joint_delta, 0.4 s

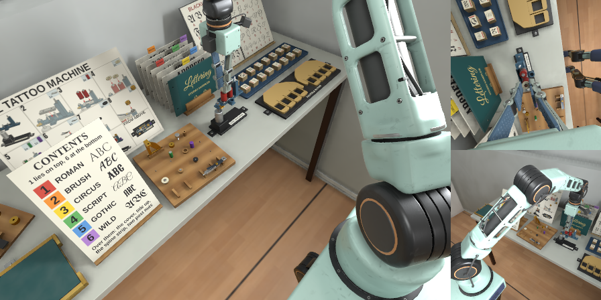R joints 35 44 24 75 -18 64 -99, 586 -205 166, 0 0 -100, -100 1 0, 19. Torso joints 400. Base. Camera 78 279 682, 48 -44 -76, -72 -69 -5

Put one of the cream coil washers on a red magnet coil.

R499501499503499496502481 B500500500
